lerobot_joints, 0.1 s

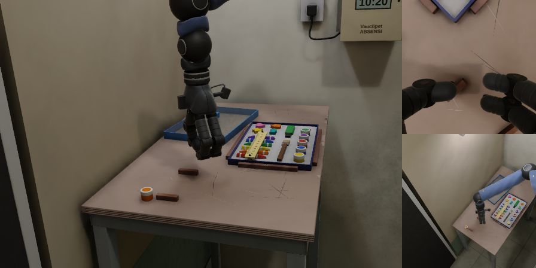R joints 85 42 -111 94 -67 -5 12, 761 -291 57, -1 -1 -100, -65 76 0, 29, tips 0 -26 159, 15 26 160, -15 26 160. Torso joints 891. Base. Camera 464 623 437, 29 -90 -32, -96 -29 -5
{"j1.pos": 85.1, "j2.pos": 41.8, "j3.pos": -111.1, "j4.pos": 94.2, "j5.pos": -66.7, "j6.pos": -5.5, "j7.pos": 11.9, "grip.pos": 19, "thumb_x.pos": 0.0, "thumb_y.pos": -26.4, "thumb_z.pos": 159.0, "index_x.pos": 15.2, "index_y.pos": 25.5, "index_z.pos": 160.4, "middle_x.pos": -15.2, "middle_y.pos": 25.6, "middle_z.pos": 160.5, "t1.pos": 891.1, "forward.pos": 0.0, "left.pos": 0.0, "turn_left.pos": 0.0}

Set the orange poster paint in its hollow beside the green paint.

{"j1.pos": 83.6, "j2.pos": 36.1, "j3.pos": -108.5, "j4.pos": 89.1, "j5.pos": -68.2, "j6.pos": -4.7, "j7.pos": 26.6, "grip.pos": 20, "thumb_x.pos": 0.0, "thumb_y.pos": -26.6, "thumb_z.pos": 159.0, "index_x.pos": 15.2, "index_y.pos": 25.6, "index_z.pos": 160.3, "middle_x.pos": -15.2, "middle_y.pos": 25.7, "middle_z.pos": 160.4, "t1.pos": 893.1, "forward.pos": 0.0, "left.pos": 0.1, "turn_left.pos": 0.0}
